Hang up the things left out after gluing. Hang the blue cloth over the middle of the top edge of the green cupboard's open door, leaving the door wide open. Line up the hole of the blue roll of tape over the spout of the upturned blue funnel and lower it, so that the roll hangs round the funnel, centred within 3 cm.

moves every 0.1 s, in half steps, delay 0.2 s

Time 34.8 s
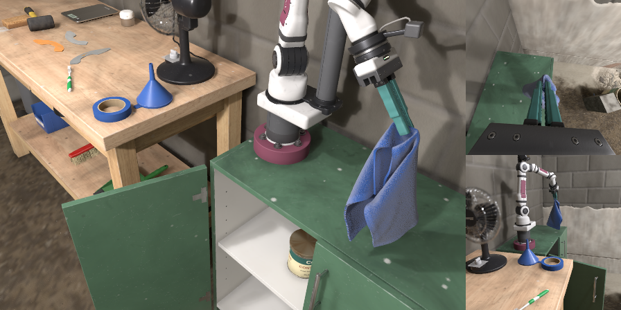C536 R575598407544578455427501431005

R384520467500534502500
R383524474500532502500
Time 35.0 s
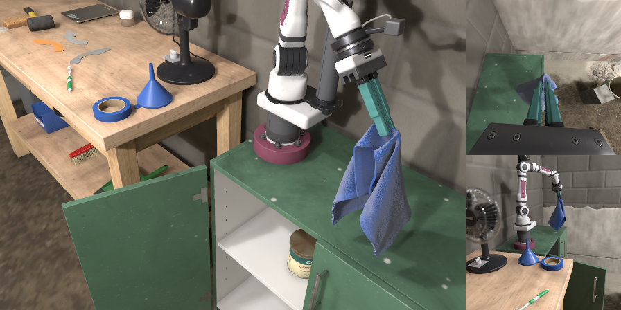C536 R563598402538578450420501440005

R381524482500532502500
R380524490500532502500
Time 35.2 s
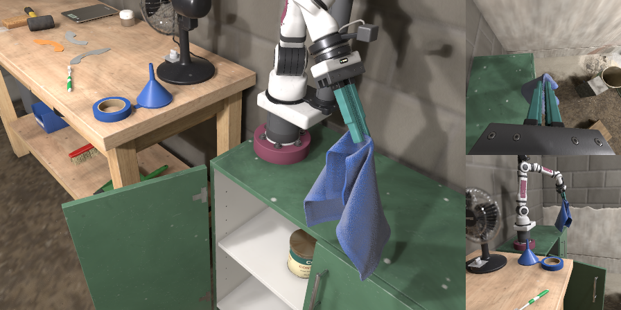C536 R551600399532578446414501449005

R382526496500534502500
R381528504500532502500
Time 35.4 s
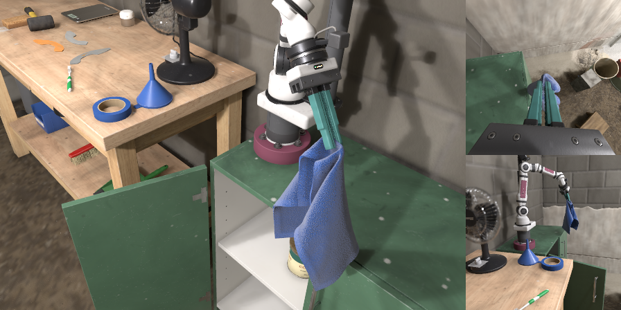C536 R539602397527578443409501459005

R381530512500532502500
R384532523502532502500
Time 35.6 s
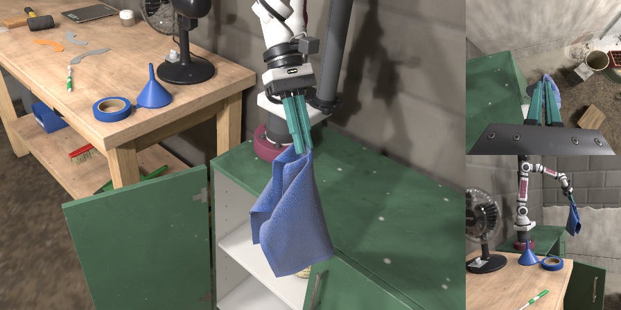C536 R526604397520577440405501470005

R386532531502532502500
R387534537502532502500
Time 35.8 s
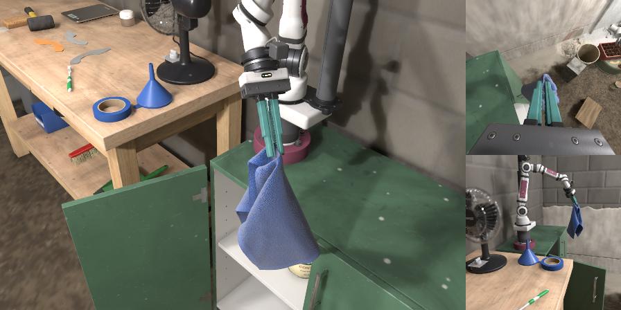C536 R514607399513577438402501480005

R391534541502532502500
R393536547502532502500
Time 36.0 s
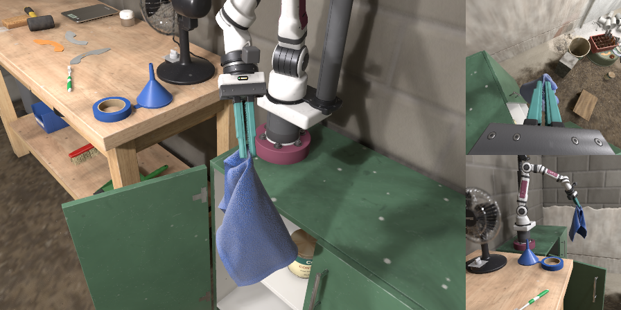C536 R502610402507578437400501491005

R395536551502532502500
R396538555502532502500
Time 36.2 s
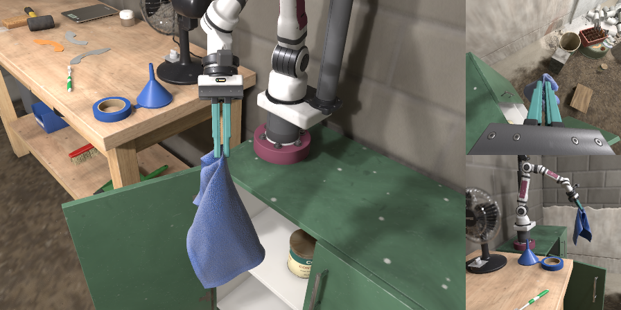C536 R491613406500578437400501501005

R398538558502530502500
R402538558502530502500
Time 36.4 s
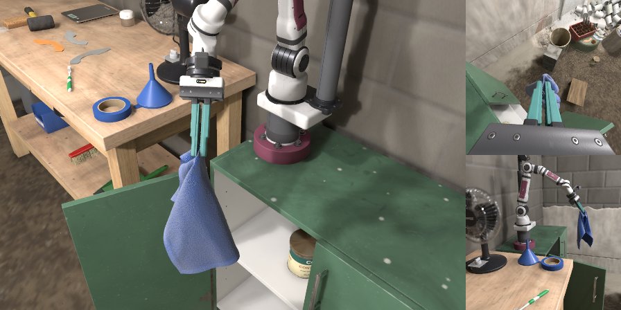C536 R480617412493578437401501512005

R410536556502528500500
R431528546502522500500
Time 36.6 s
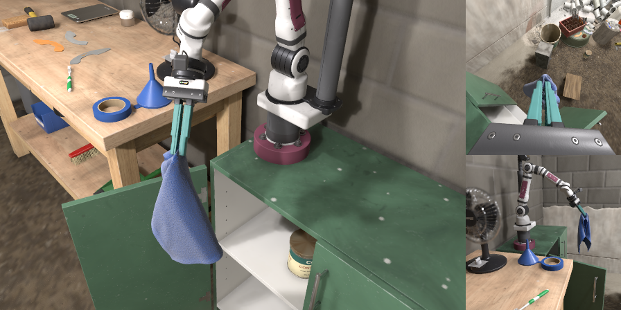C536 R469620417486578438402501522005

R454520531502516502500
R473512518502510502500
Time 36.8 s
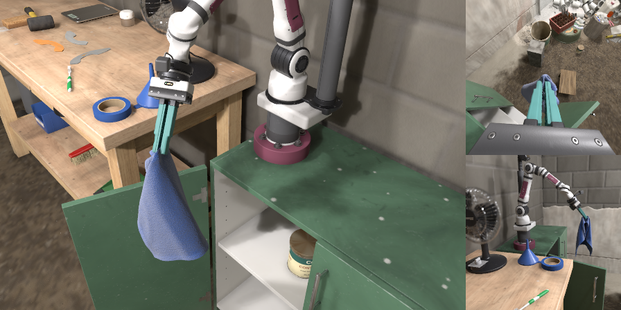C536 R460624423481578440405501531005

R485508509500506500500
hold
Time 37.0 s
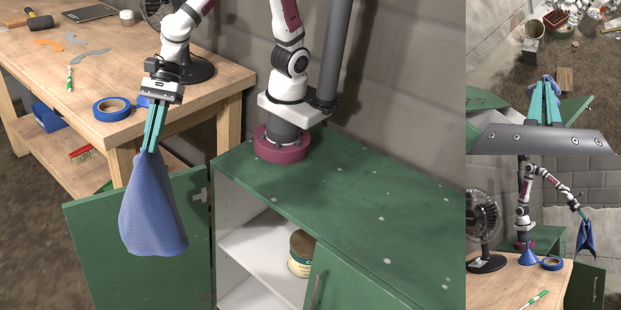C536 R456625425478578441406500535005

hold
R500500502
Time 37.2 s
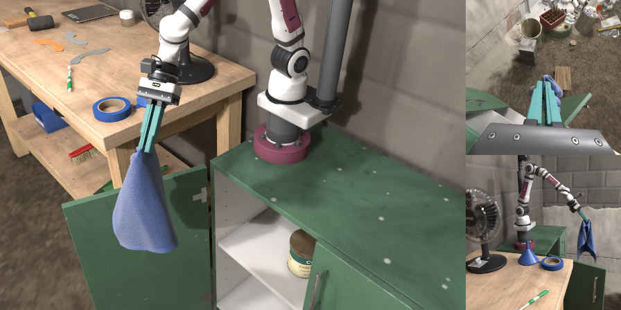C536 R455626426477578442407500537005

hold
hold
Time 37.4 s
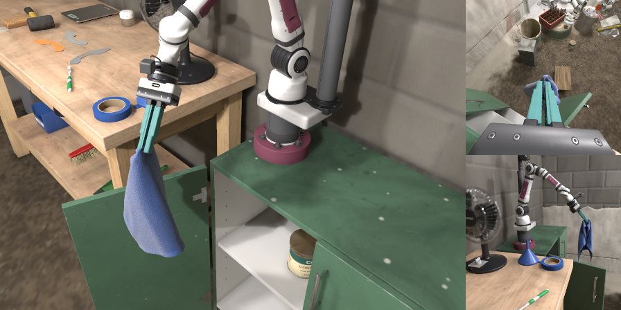C536 R455626426477578442407500537005

hold
hold
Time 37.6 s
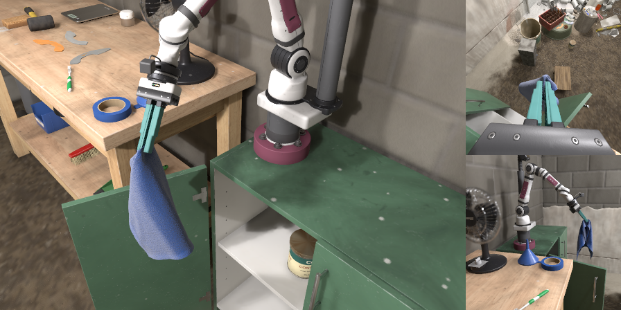C536 R455626426477578442407500537005

hold
hold
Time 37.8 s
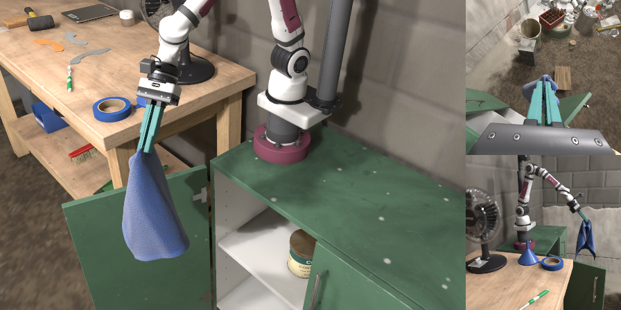C536 R455626426477578442407500537005

hold
hold
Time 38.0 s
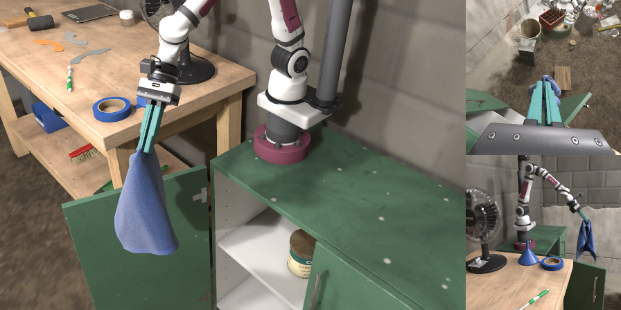C536 R455626426477578442407500537005

hold
hold
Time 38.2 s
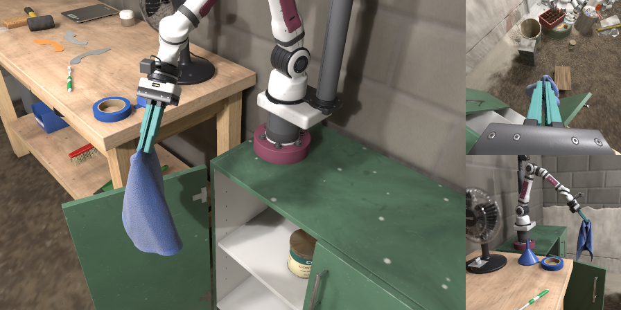C536 R455626426477578442407500537005

hold
hold
